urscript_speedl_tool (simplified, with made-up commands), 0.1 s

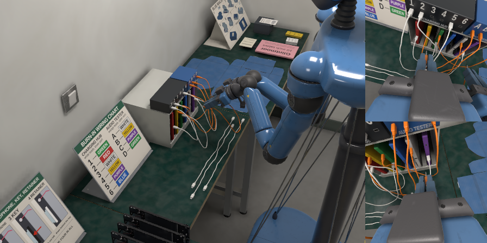R 160 1226 1770, -70 64 32, 42 0 91, 8. L 108 1168 1610, -74 64 21, 28 0 96, 8. Base. Camera 1395, 0 62 79, 100 1 0

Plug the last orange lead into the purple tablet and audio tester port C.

right: speedl(in_tool([0.122, 0.032, 0.142, 0.00, 0.00, 0.00]), a=5)
right: rq_move(254)
left: speedl(in_tool([0.094, 0.122, 0.035, -0.26, 0.00, 0.23]), a=5)
left: rq_move(254)
set_base([0.000, 0.000, 0.00])
